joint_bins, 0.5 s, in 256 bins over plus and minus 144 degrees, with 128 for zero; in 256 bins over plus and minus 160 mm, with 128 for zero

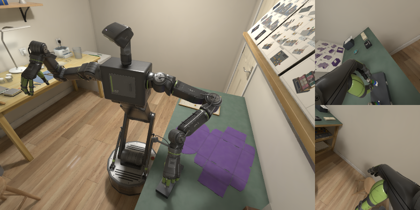R joints -26 68 82 129 93 -110 18, 256 -440 342, 0 0 -100, 100 0 0, 96, tips 15 -12 123, 21 106 124, 4 106 125, -13 107 122, -28 104 102. L joints 60 80 -76 116 50 -51 51, 455 364 95, 0 1 -100, -100 -3 0, 18, tips 14 -30 124, 24 -63 125, 6 -63 125, -10 -40 65, -22 -39 60. Torso joints 450. Base. Camera 850 362 835, -79 -15 -60, -23 97 6

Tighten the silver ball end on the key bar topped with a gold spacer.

128 128 128 128 128 128 128 255 128 128 128 128 128 128 128 128 128 128 128 128 128 128 128 129 112 131 125 120 86 176 47 128 128 128 128 128 128 128 128 128 128 128 128 128 128 128 129 128 128 128
